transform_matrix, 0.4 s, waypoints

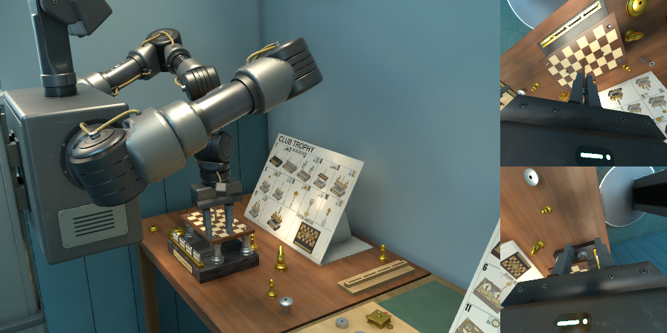R 350 -40 171, 0 0 -100, -100 7 0, 40. L 429 148 209, 0 0 -100, 67 74 0, 5. Base. Camera -112 -1057 674, 46 84 -30, 87 -49 -4
right matrix: -0.068 -0.998 0.002 0.350 -0.998 0.068 -0.004 -0.040 0.003 -0.002 -1.000 0.171; gripper: 0.040
left matrix: -0.742 0.670 -0.005 0.429 0.670 0.742 0.002 0.148 0.005 -0.002 -1.000 0.209; gripper: 0.005
base: 0.000 0.000 0.000

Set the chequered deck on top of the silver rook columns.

right matrix: -0.068 -0.998 0.002 0.350 -0.998 0.068 -0.004 -0.040 0.004 -0.002 -1.000 0.171
left matrix: -0.742 0.670 -0.005 0.429 0.670 0.742 0.001 0.148 0.004 -0.002 -1.000 0.207; gripper: 0.000
